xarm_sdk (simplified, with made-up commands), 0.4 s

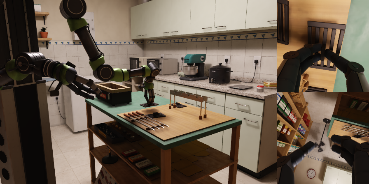R 439 -82 288, 53 59 -60, -84 41 -34, 34, tips 0 -26 146, 12 25 147, -12 25 147. L 318 655 69, 9 -6 -99, -83 54 -11, 2, tips 0 10 144, 12 -9 146, -12 -9 146. Base. Camera 919 -667 440, -45 87 -20, 89 46 -2
right.set_servo_cartesian([439.4, -81.6, 288.5, -150.3, 46.2, -93.7])
right.set_gripper_position(227)
right.move_thumb(0.0, -25.9, 145.6)
right.move_index(11.5, 24.9, 146.5)
right.move_middle(-11.5, 24.9, 146.6)
left.set_servo_cartesian([317.7, 654.7, 69.4, -173.7, -0.1, -122.9])
left.set_gripper_position(11)
left.move_thumb(0.0, 9.8, 144.3)
left.move_index(11.5, -9.0, 146.0)
left.move_middle(-11.5, -8.8, 146.2)
base.move(0.0, 0.0, 0.0)

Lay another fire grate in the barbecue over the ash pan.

right.set_servo_cartesian([438.9, -82.2, 288.5, -150.3, 46.3, -93.7])
right.move_thumb(0.0, -25.9, 145.5)
right.move_index(11.5, 25.0, 146.5)
right.move_middle(-11.5, 24.8, 146.9)
left.set_servo_cartesian([304.8, 656.9, 179.3, -173.4, -0.1, -122.7])
left.set_gripper_position(0)
left.move_thumb(0.0, -15.7, 129.3)
left.move_index(11.5, 11.8, 135.5)
left.move_middle(-11.5, 11.9, 135.5)
